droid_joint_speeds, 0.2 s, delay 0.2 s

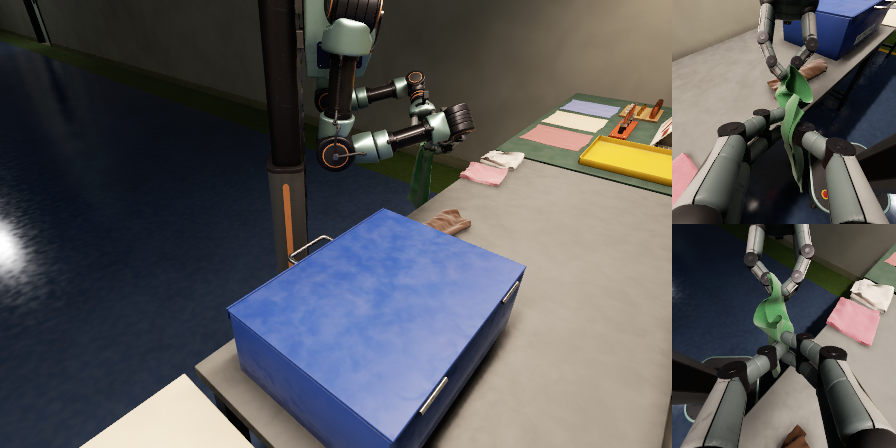R joints -13 -1 120 52 -97 9, 355 -49 1004, 7 79 -61, 99 0 11, 0, tips 0 -6 146, 12 4 148, -12 3 147. L joints -13 3 117 61 -93 7, 354 50 1004, 6 -85 -53, -99 0 -11, 0, tips 0 9 146, 12 -5 147, -12 -4 148. Torso joints 850. Base. Camera -18 -1190 1458, 4 84 -54, 100 -5 0

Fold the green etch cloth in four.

[0.00, 0.00, 0.00, 0.00, 0.00, 0.00, 1.00, 0.000, 0.000, 0.000, 0.000, 0.000, 0.000, 0.000, 0.000, 0.000, 0.00, 0.00, 0.00, 0.00, 0.00, 0.00, 1.00, 0.000, 0.000, 0.000, 0.000, 0.000, 0.000, 0.000, 0.000, 0.000, 0.000, 0.057, 0.254, -0.65]
